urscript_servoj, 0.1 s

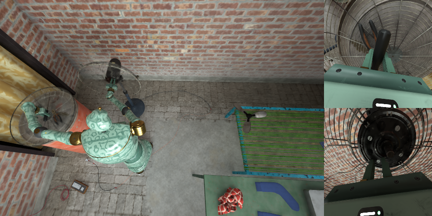R joints 57 -21 -41 34 -59 -62 118, 716 17 1060, 98 -22 4, 21 97 8, 20. L joints 108 76 -100 52 129 -114 13, 400 684 1084, 0 0 -100, 1 100 0, 26. Torso joints 379. Base. Camera -298 -416 2359, 40 -3 -91, -17 -98 -4
servoj([0.9901, -0.3646, -0.7152, 0.5936, -1.0214, -1.0754, 2.0576]) # right
rq_move(209) # right
servoj([1.8770, 1.3312, -1.7515, 0.9068, 2.2529, -1.9957, 0.2214]) # left
rq_move(194) # left
set_torso([0.379])
set_base([0.000, 0.000, 0.0000])

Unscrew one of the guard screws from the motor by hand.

servoj([1.0086, -0.3684, -0.7187, 0.5589, -1.0273, -1.0624, 2.0770]) # right
rq_move(210) # right
servoj([1.8747, 1.3248, -1.7518, 0.8971, 2.2542, -1.9950, 0.2176]) # left
rq_move(254) # left
set_base([0.000, 0.000, 0.0001])
